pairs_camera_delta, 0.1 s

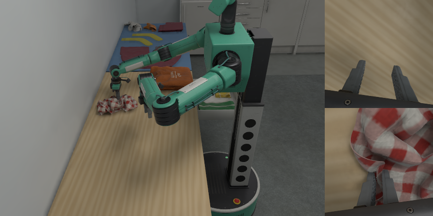R -321 -78 2080, 3 84 53, -3 53 -84, 11. L -78 29 1577, 3 82 57, 40 51 -76, 45. Base. Camera 1896, -3 -82 -57

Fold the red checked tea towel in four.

R: position x=+0 y=+1 z=+4 rotation rx=+0.1 ry=+0.3 rz=-0.5 grip=-4 | L: position x=+0 y=+0 z=+0 | base forward=+0 left=+0 turn_left=+0.0
